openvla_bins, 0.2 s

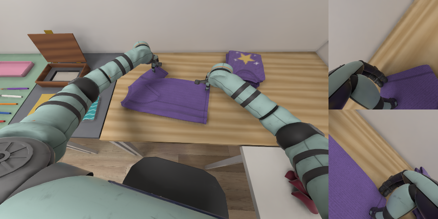R 228 -127 658, 4 48 88, 24 -86 46, 33, tips 12 17 104, 18 63 105, 4 63 106. L -53 -248 737, 4 48 88, -24 86 -45, 34, tips 13 -16 104, 18 -63 105, 3 -63 105. Base. Head 15 52. Camera 538, -4 -48 -88

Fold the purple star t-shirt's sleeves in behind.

128 128 128 128 128 128 111 129 127 129 128 128 128 128 128 127 128 128 128 128 128 128 108 128 128 128 128 128 128 128 128 129 128 128 128 128 128
